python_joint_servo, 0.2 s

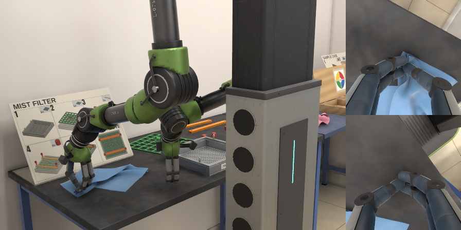R joints -70 -7 81 -38 -87 -69, 242 32 31, -1 0 -100, -82 57 1, 0, tips 0 -6 142, 12 0 144, -12 1 144. L joints 6 -14 87 -15 -36 -157, 409 272 31, -1 0 -100, 94 34 -1, 0, tips 0 8 144, 12 -2 145, -12 -4 146. Torso joints 800. Base. Camera -708 883 559, 72 -65 -24, -68 -74 -3
right.servo_j([-1.225, -0.120, 1.414, -0.662, -1.522, -1.197])
right.gripper.move(0.000)
right.move_thumb(0.000, -0.006, 0.142)
right.move_index(0.012, 0.000, 0.144)
right.move_middle(-0.012, 0.001, 0.144)
left.servo_j([0.102, -0.240, 1.522, -0.269, -0.622, -2.732])
left.gripper.move(0.000)
left.move_thumb(0.000, 0.008, 0.144)
left.move_index(0.012, -0.002, 0.145)
left.move_middle(-0.012, -0.004, 0.146)
torso.move(0.800)
base.move(0.000, 0.000, 0.000)

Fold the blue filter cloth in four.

right.gripper.move(0.016)
right.move_thumb(0.000, -0.021, 0.145)
right.move_index(0.012, 0.016, 0.147)
right.move_middle(-0.012, 0.016, 0.146)
left.gripper.move(0.014)
left.move_thumb(0.000, 0.019, 0.145)
left.move_index(0.012, -0.018, 0.146)
left.move_middle(-0.012, -0.018, 0.146)
base.move(0.000, 0.000, 0.001)
